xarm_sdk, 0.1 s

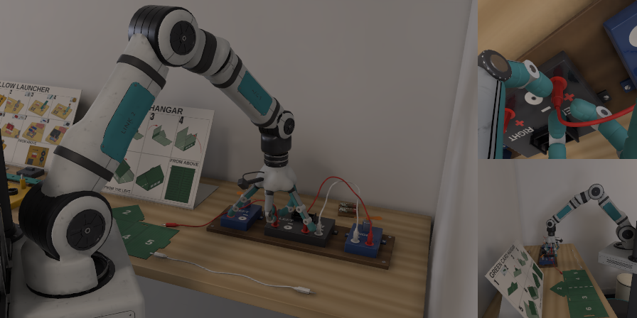R 572 249 59, 5 0 -100, 69 72 4, 26, tips 0 -21 133, 108 -35 133, 12 17 132, -12 17 133, -104 -34 137. Base. Camera 42 -788 617, 36 87 -33, 93 -37 3
arm.set_servo_cartesian([572.2, 248.8, 59.0, 177.9, 1.9, 136.3])
arm.set_gripper_position(138)
arm.move_thumb(0.0, -21.0, 132.8)
arm.move_index(108.3, -34.9, 133.1)
arm.move_middle(12.0, 16.8, 132.4)
arm.move_ring(-12.4, 16.8, 132.8)
arm.move_little(-104.3, -34.0, 136.6)
base.move(0.0, 0.0, 0.0)

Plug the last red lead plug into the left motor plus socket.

arm.set_servo_cartesian([572.1, 248.6, 63.8, 177.9, 1.9, 136.3])
arm.set_gripper_position(173)
arm.move_thumb(0.0, -26.0, 132.8)
arm.move_index(111.5, -36.0, 130.1)
arm.move_middle(15.0, 20.8, 132.4)
arm.move_ring(-15.4, 20.8, 132.8)
arm.move_little(-113.3, -37.0, 128.6)
